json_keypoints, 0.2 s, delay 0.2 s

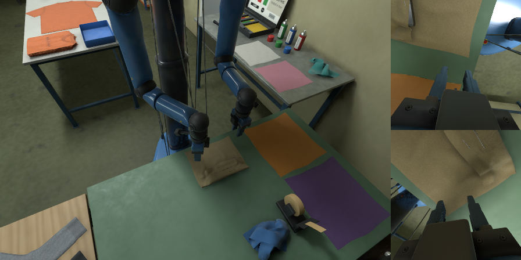R 395 -80 217, -1 1 -100, 87 -49 -1, 46. L 357 152 224, 0 0 -100, -100 -1 0, 34. Base. Camera 834 -309 1007, -56 27 -78, 42 91 2
{"right": {"points": [396.1, -81.2, 337.2, 366.1, -63.5, 217.7, 423.6, -95.9, 216.7]}, "left": {"points": [356.5, 152.6, 343.6, 329.8, 152.1, 223.5, 383.4, 152.7, 223.6]}, "base": [0.0, 0.0, 0.000]}

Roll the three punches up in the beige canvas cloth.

{"right": {"points": [374.9, -102.0, 339.6, 344.9, -93.2, 220.1, 401.9, -108.2, 219.2]}, "left": {"points": [354.2, 147.1, 342.6, 327.4, 146.6, 222.6, 381.1, 147.1, 222.6]}, "base": [0.0, -0.1, 0.000]}
